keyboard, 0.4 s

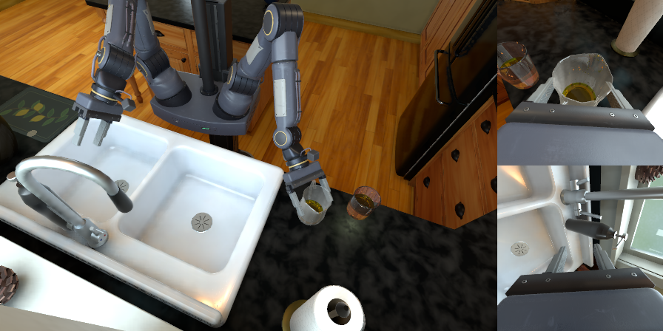R -424 533 468, -43 67 -60, -30 -74 -61, 53. L 215 699 369, 38 53 -76, -89 0 -46, 96. Camera 779, 2 81 59, 100 -2 0

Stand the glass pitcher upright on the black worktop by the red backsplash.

L> a15 r21 w31 z14
